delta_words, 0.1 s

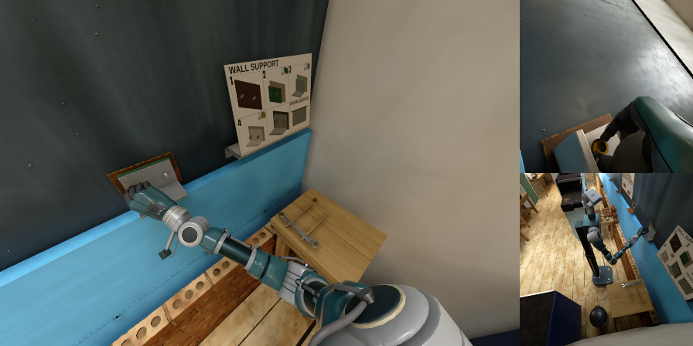R -371 386 378, -66 7 75, -50 -79 -36, 7, tips 17 31 125, 16 61 125, 6 45 63, -10 43 56, -22 41 51. Base. Head -32 40. Camera 1542, 0 64 76, 100 0 0

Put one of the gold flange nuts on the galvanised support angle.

R left 1 near 1 tipaway 17 ccw 2 tipright 20 open 1t500499500i500502500m500500500r500499500l500500500 B500500500 E500500
